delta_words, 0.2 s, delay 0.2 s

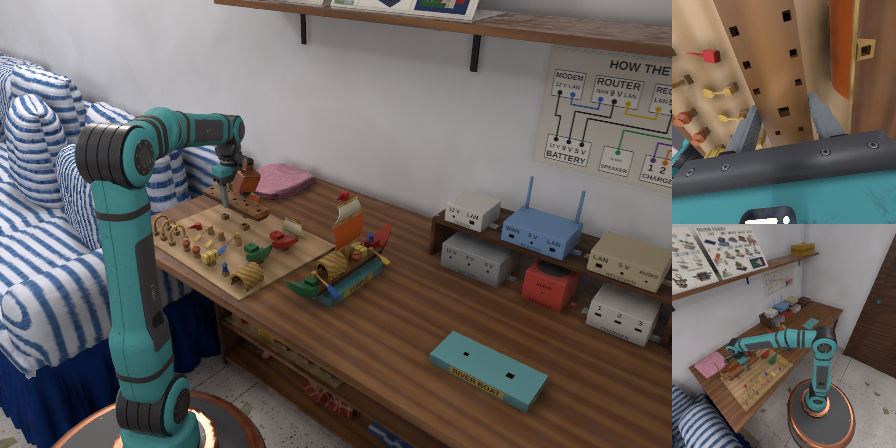R -315 729 1489, 0 100 0, 68 0 73, 58. Base. Camera 1609, 0 48 88, 100 1 0

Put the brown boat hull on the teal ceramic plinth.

R right 56 up 42 near 91 tipaway 0 close 10 B500500500
